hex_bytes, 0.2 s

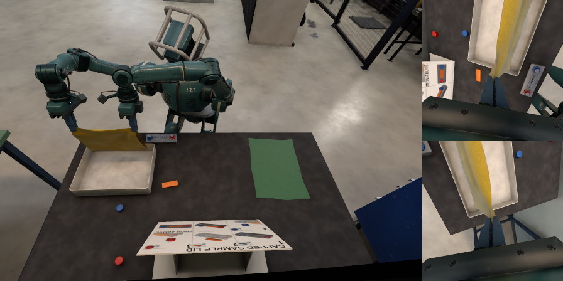R -501 606 507, 1 96 -27, 5 -27 -96, 3. L -271 607 517, 1 96 -28, -4 28 96, 3. Base. Camera 863, 5 79 61, 100 -6 0

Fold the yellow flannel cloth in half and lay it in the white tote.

7F99BC8E27728057FFFFF8086458E388C7FE7FCFFF800800800
